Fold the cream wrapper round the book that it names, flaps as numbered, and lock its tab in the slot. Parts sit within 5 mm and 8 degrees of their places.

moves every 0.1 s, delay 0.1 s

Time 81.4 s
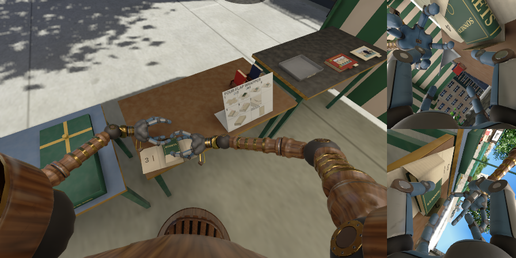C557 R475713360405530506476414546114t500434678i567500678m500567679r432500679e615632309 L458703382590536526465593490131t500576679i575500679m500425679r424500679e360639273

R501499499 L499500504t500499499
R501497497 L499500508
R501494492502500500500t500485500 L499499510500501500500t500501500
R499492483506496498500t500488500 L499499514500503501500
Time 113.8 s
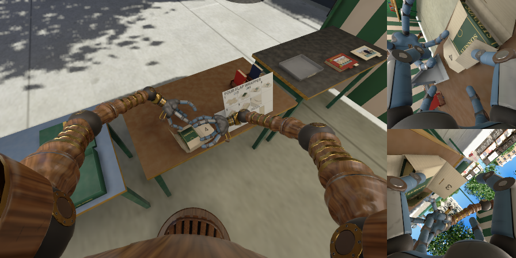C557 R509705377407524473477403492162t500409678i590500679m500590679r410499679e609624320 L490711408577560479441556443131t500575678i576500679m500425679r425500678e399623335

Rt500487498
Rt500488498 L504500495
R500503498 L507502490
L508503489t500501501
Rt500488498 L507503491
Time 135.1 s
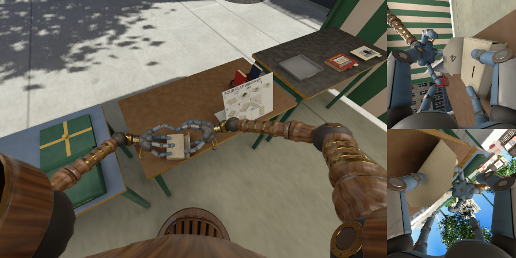C557 R487703370407535493465406498161t500409678i590500679m500590679r410500679e617620317 L465713368596527509487569428131t500575679i576500679m500425679r425500679e367646274

R481491498500500505500t500503501
R481494498500500504500
R482498497500500504500
R485500497 Lr492505500
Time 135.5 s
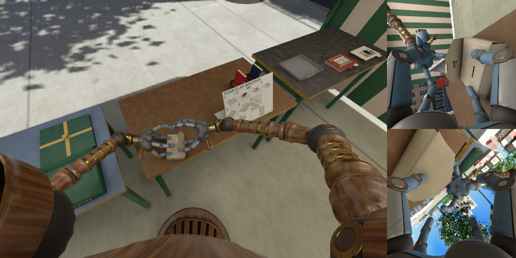C557 R479700370405529493471404498159t500411679i590500679m500590679r410500679e613624317 L465713368596527509487569428131t500575679i576500679m500425679r425500679e367646274

R488501499500500503500
R492503499t500499500
R495504498
R499503499t500498499
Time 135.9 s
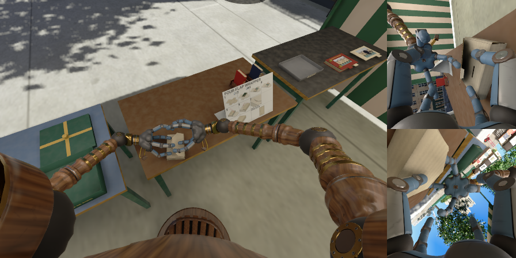C557 R474701369404526493474403498158t500412680i590500679m500590679r410500679e609627317 L466713368596527509488569428131t500575679i576500679m500425679r424500679e367646274

Rt500498499
Rt500497499 Lr492505499
hold
Rt500496500
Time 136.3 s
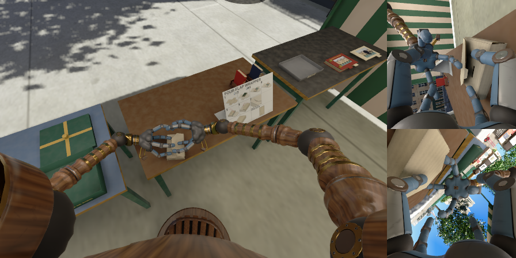C557 R474701369404526493474403498158t500412679i590500679m500590679r410500679e609628317 L466713368596527509488569428131t500575679i576500679m500425679r424500679e367646274

hold
hold
Rt500496500
Rt500496499
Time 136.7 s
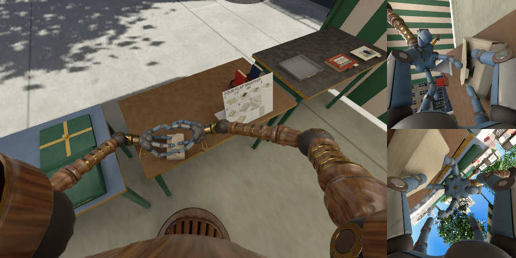C557 R474701369404526493474403498159t500411679i590500679m500590679r410500679e609628317 L466713368596527509488569428131t500575679i576500679m500425679r425500679e367646274

R501502499
R501503499
R501503500
R502503500
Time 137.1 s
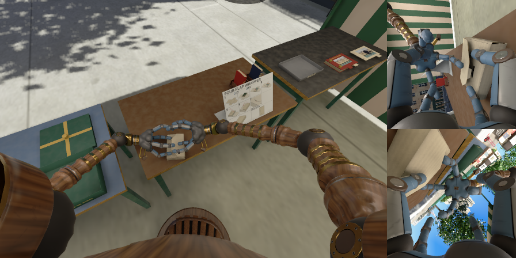C557 R474702369404526493474403498161t500410678i590500679m500590679r410500679e609628317 L466713368596527509488569428131t500575679i576500679m500425679r425500679e367646274

R504502500t500498500
R505501500
Lr491505499
R502499499
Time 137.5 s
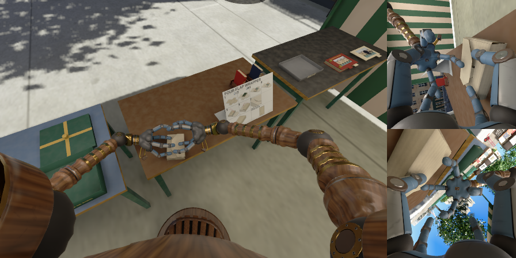C557 R475703369404526493474403498160t500410679i590500679m500590679r410500679e609629317 L466713368596527509488569428131t500575679i576500679m500425679r425500679e367646274

R502499499
hold
hold
R501500499
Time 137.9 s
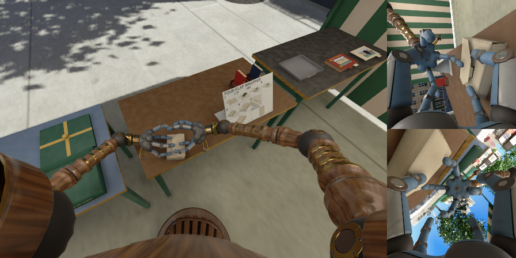C557 R475703369404526493474403498160t500410679i590500679m500590679r410500679e609628316 L466713368596527509488569428131t500575679i576500679m500425679r424500679e367646274

R502500499
hold
R502501499 Lr491504499
hold
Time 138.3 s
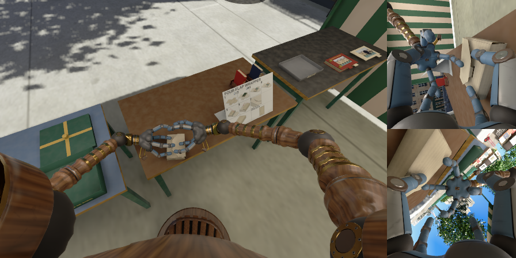C557 R476703369404526493474403498160t500410679i590500679m500590679r410500679e610629316 L466713368596527509488569428131t500575679i576500679m500425679r424500679e367646274

R501502499
R500502499
hold
R500501499t500495500
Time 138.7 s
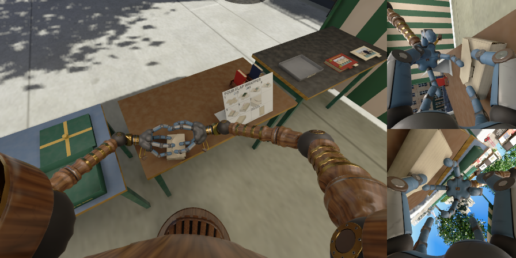C557 R476704370404526493474403498158t500412679i590500679m500590679r410500679e609629316 L466713368596527509488569428131t500575679i576500679m500425679r425500679e367646274

hold
Rt500494500
Rt500493499
Rt500492499
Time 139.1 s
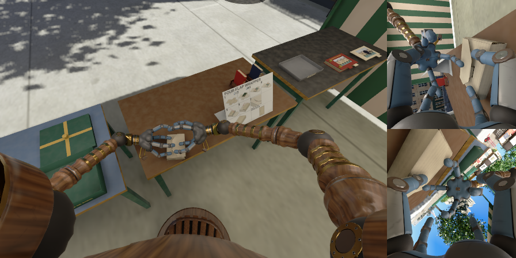C557 R476704370404526493474403498157t500413680i590500679m500590679r410500679e609629316 L466713368596527509488569428131t500575679i576500679m500425679r425500679e367646274

hold
Lr491505499
R500499499t500491498
R499498499
R499498499t500491498
R499500499
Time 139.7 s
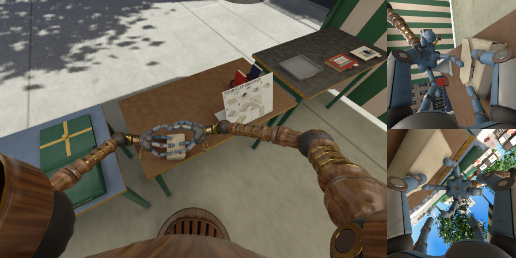C557 R475703370404526493474403498161t500410679i590500679m500590679r410500679e609628317 L466713368596527509488569428131t500575679i576500679m500425679r425500679e367646274

hold
R500502499
R500503499
R500503499t500494500
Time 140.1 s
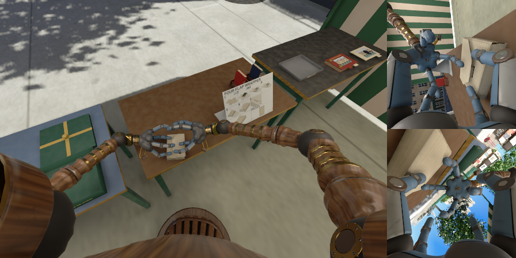C557 R475703370404526493474403498160t500410678i590500679m500590679r410500679e609628317 L466713368596527509488569429131t500575679i576500679m500425679r424500679e367646274

R500503499
hold
hold
Rt500491499
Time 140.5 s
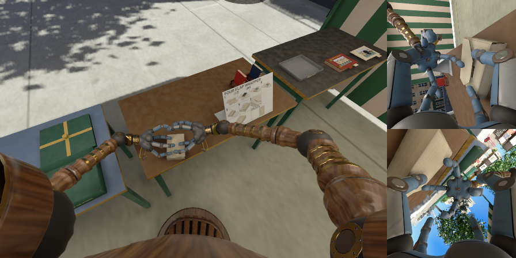C557 R475704370404526493474403498158t500412679i590500679m500590679r410500679e609629317 L466713368596527509488569429131t500575679i576500679m500425679r425500679e367646274

hold
Rt500490498
hold
Rt500489498
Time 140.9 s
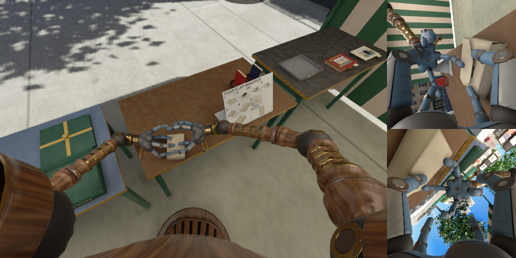C557 R475704369404526493474403498158t500412679i590500679m500590679r410500679e609629317 L466713368596527509488569429131t500575679i576500679m500425679r425500679e367646274

R501499499
R502497499t500489498
R502497499t500490498
Lr490505498
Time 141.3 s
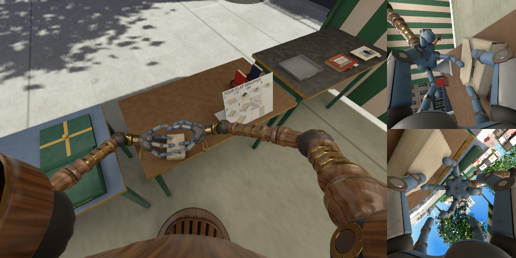C557 R475702369404526493474403497163t500407678i590500679m500590679r410500679e610628317 L466713368596527509488569428131t500575679i576500679m500425679r425500679e367646274

R501500499
R501500499t500495500 Lr490505499
Lt500509499
Rt500497500
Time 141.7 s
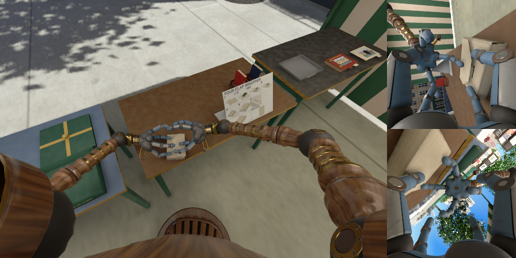C557 R475702369404526493474403497164t500406679i590500679m500590679r410500679e610628317 L466713368596527509487569429131t500575679i576500679m500425679r425500678e367646274

hold
Rt500498500 Lt500509500
Rt500499500
hold
Rt500500499
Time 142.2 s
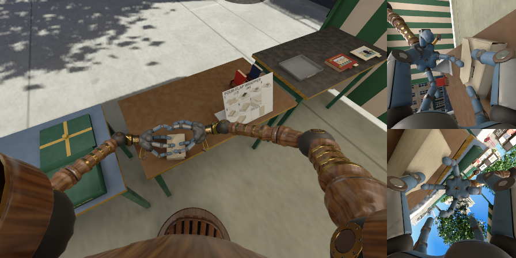C557 R475702369404526493474403497163t500407679i590500679m500590679r410500679e610628317 L466713368596527509488569429131t500575678i576500679m500425679r425500678e367646274

R500499499 Lr490504500
R500498499t500500499 Lt500509501
R500498499t500501500
hold
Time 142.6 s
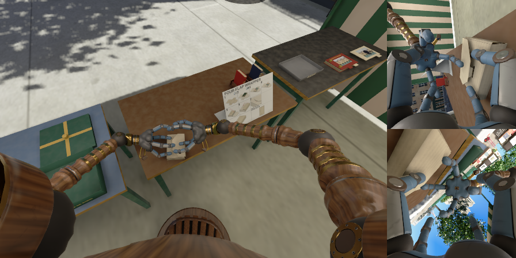C557 R475702369404526493474403498162t500408678i590500679m500590679r410500679e610628317 L466713368596527509488569428131t500575679i576500679m500425679r424500679e367646274

R500499499
R499499499
Rt500500501
hold
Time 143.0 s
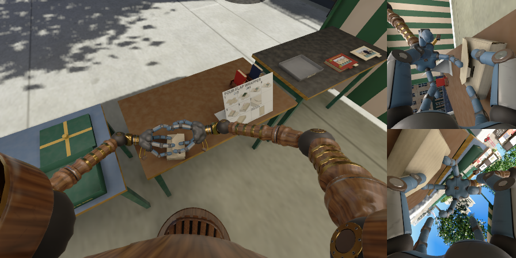C557 R474702369404526493474403498161t500410678i590500679m500590679r410500679e610628317 L466713368596527509487569428131t500575679i576500679m500425679r424500679e367646274

R501500500 Lt500508499
hold
hold
R500500499
R500501499
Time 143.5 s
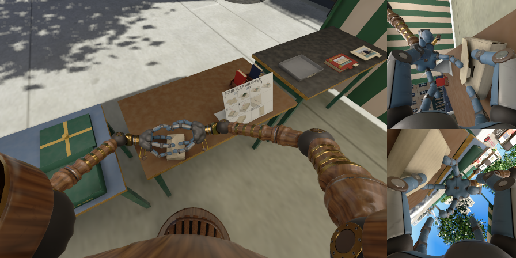C557 R474702369404526493474403498160t500410679i590500679m500590679r410500679e609628317 L466713368596527509488569429131t500575678i576500679m500425679r424500679e367646274

R500502499 Lr490505499
hold
R501501499
Rt500499499
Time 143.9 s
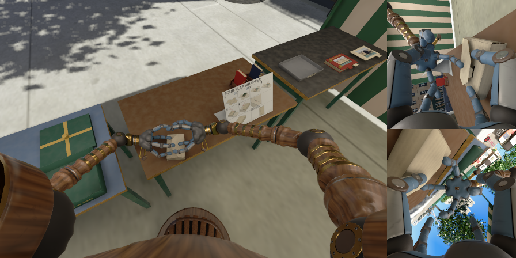C557 R474703369404526493474403498160t500411679i590500679m500590679r410500679e609628317 L466713368596527509488569429131t500575678i576500679m500425679r424500679e367646274

Lt500509500
hold
hold
R501500500
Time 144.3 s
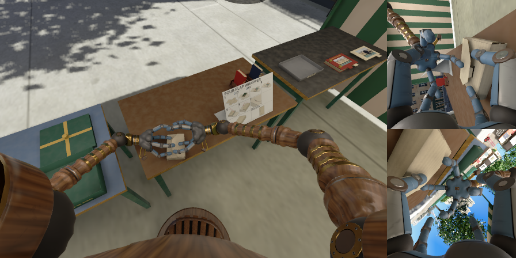C557 R474703369404526493474403498159t500411679i590500679m500590679r410500679e609629317 L466713368596527509488569428131t500575678i576500679m500425679r424500679e367646274

Rt500498500
R502501499
hold
R501501499 Lt500509501
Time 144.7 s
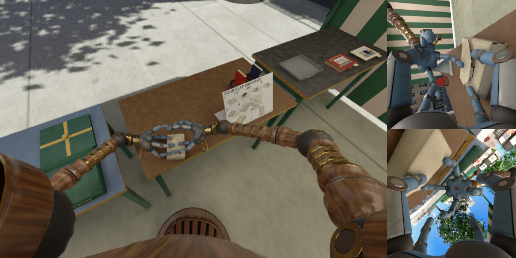C557 R475703369404526493474403498159t500411679i590500679m500590679r410500679e609629317 L466713368596527509488569428131t500575678i576500679m500425679r424500679e367646274

Rt500497500
R500501499
R501501499
R501501499
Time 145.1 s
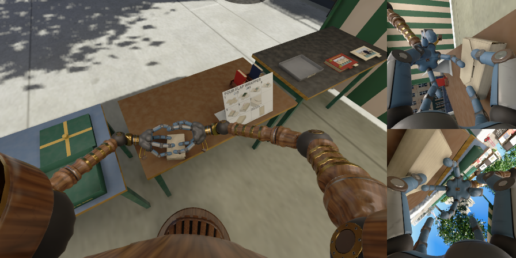C557 R475704369404526493474403498159t500411679i590500679m500590679r410500679e609629316 L466713368596527509487569428131t500575679i576500679m500425679r424500679e367646274

hold
Lt500508499
hold
hold
R500501499t500496500
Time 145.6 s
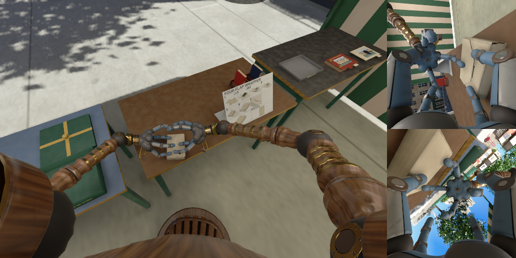C557 R475704369404526493474403498159t500412679i590500679m500590679r410500679e609629317 L466713368596527509488569429131t500575679i576500679m500425679r424500679e367646274

R500503499t500496499 Lr491505499
R501504499t500495499
R501504499 Lt500509500
R500503499t500492499
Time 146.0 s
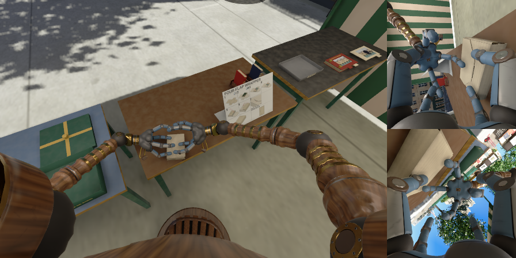C557 R475705369404526493474403498156t500415679i590500679m500590679r410500679e608630316 L466713368596527509488569429131t500575679i576500679m500425679r424500679e367646274

R500502499t500490499
R500499499
R500497499t500489499
R501496499t500489499
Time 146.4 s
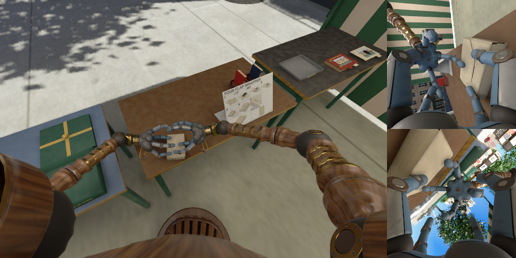C557 R474704369404526493474403498158t500412679i590500679m500590679r410500679e608629317 L466713368596527509488569428131t500575679i576500679m500425679r424500679e367646274

R501496499
hold
R502499500
Lr491506498
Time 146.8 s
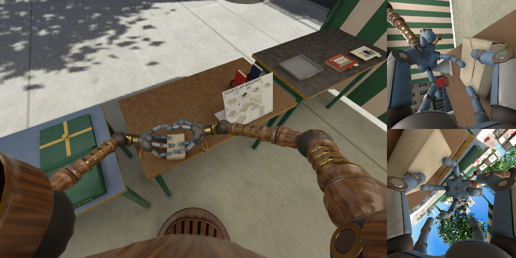C557 R474703369404526493475403498163t500407679i590500679m500590679r410500679e609629317 L466713368596527509488569428131t500575679i576500679m500425679r424500679e367646274

Rt500496499
hold
Rt500497499
Rt500498499
R501499499 Lr490505500
Rt500499500
R501498499
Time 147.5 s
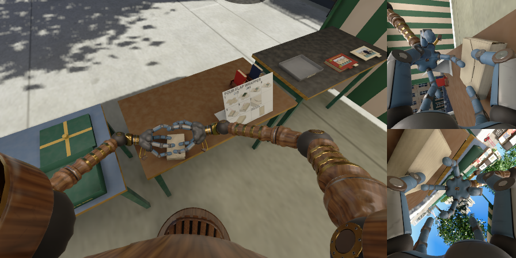C557 R475703369404526493474403498163t500407678i590500679m500590679r410500679e609629317 L466713368596527509487569429131t500575679i576500679m500425679r425500678e367646274

Rt500501500
Rt500503501
R501499500
hold
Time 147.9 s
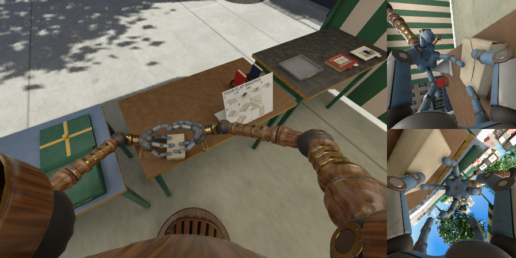C557 R475703369404526493474403498162t500408679i590500679m500590679r410500679e609628317 L466713368596527509488569429131t500575679i576500679m500425679r424500679e367646274

Rt500501500
Lt500508499
hold
hold
R502497498 L501502498t500508500
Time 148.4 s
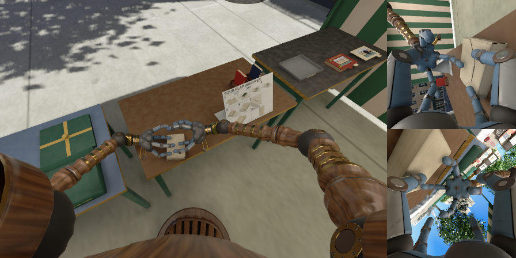C557 R475702369404526493474403498160t500410679i590500679m500590679r410500679e609628317 L466713368596527510488569429131t500575678i576500679m500425679r424500679e367646274

R503495496 L501499498
R503495495 L500497499r491505500
R502495494499500500500 L499495499
R502496492499501500500 L496490502t500503501r494503500
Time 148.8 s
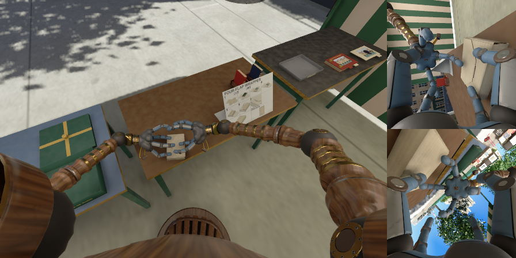C557 R475701368404526493474403499160t500410679i590500679m500590679r410500679e612627316 L466711367596526509488569428137t500582678i576500679m500425679r420503679e367645273

R502498489497502499500 L493487506t500497501r496501500
R501500487493505498500 L495491511t500494501r504497500
R501501485489507497500 L499496518501501501500t500494500r507496500e504495523
R501502485488508497500 L503498531503505503500r507496500
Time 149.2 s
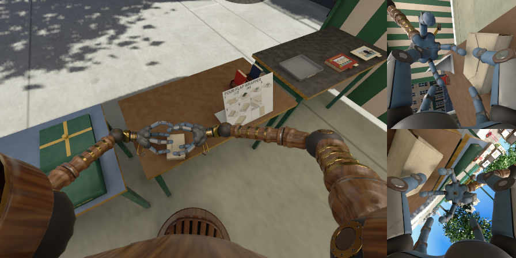C557 R476701363404528497472405510160t500410679i590500679m500590679r410500679e616625314 L464708373596527508487569429133t500578679i576500679m500425679r420502679e367644278

R501503486488509496500 L504498544506507504500e523500550
R500503487489509496500 L506499546507508504500r502499500e533507547
R501503488491508497500 L507499541507508504500e535505545
R500503488493507497500 L507500535508508504500e532497545
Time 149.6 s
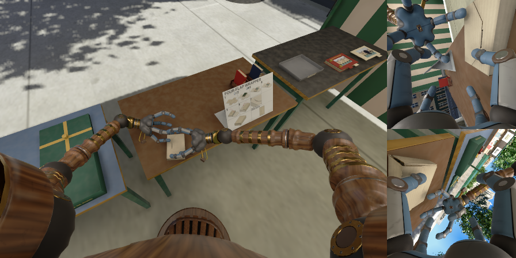C557 R476702357406534505469410530160t500410679i590500679m500590679r410500679e620623312 L465707392595531499475574438132t500576679i576500679m500425679r423500679e378644298

R499503487494507496500 L508501529509508503500
R496505488496507495500 L509502521509508502500
R492508490499505495500 L512505512509507501500
R487511492500504495500 L514508505508506500500
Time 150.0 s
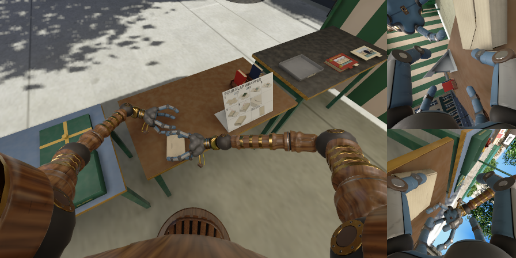C557 R473705353409540512467414539160t500410679i590500679m500590679r410500679e620623312 L469709401593534491466581452132t500576679i576500679m500425679r424500679e389640314

R483514493499505495500 L516511501507505499500
R484513494499504495500 L515511499506505500500
R489509496500502496500 L511508499504503500500
R495504500500501498500 L506504497502501500500
